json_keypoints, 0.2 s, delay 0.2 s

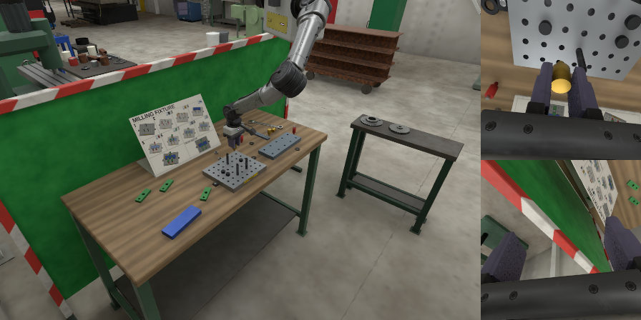R 513 -150 1552, 0 0 -100, 0 100 0, 94. L 401 225 1015, 0 0 -100, 90 44 0, 22. Base. Camera 812 1341 1739, -30 -77 -57, -93 37 -1
{"right": {"points": [512.7, -149.5, 1671.7, 512.8, -206.6, 1551.8, 512.8, -92.6, 1551.7]}, "left": {"points": [400.6, 225.4, 1134.6, 419.3, 234.1, 1014.5, 381.8, 215.8, 1014.6]}, "base": [0.0, 0.0, 0.000]}

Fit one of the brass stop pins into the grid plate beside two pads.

{"right": {"points": [512.7, -149.5, 1671.9, 512.8, -206.6, 1551.9, 512.8, -92.6, 1551.8]}, "left": {"points": [480.1, 278.9, 1147.9, 489.1, 283.0, 1027.9, 471.2, 274.2, 1027.9]}}
